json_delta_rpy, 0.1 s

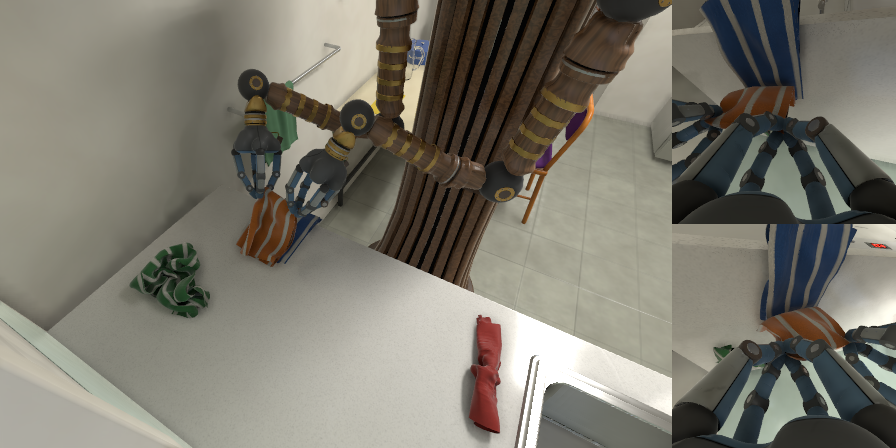R 510 -350 1047, 47 38 -80, 38 73 57, 3, tips 0 -9 179, 12 -2 180, -1 13 178, -9 2 180. L 493 -214 1045, 55 -23 -80, -57 60 -56, 2, tips 0 8 179, 12 1 178, -2 -14 177, -10 -2 178. Camera 936 250 1701, -53 -40 -75, -61 79 0

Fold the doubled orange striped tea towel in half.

{"right": {"position": {"x": -4.9, "y": -0.7, "z": -4.2}, "rotation": {"roll": 0.3, "pitch": -0.2, "yaw": 0.0}, "grip": 0.00}, "left": {"position": {"x": -4.8, "y": -0.3, "z": -4.6}, "rotation": {"roll": 0.1, "pitch": -0.3, "yaw": 0.0}, "grip": 0.00}}
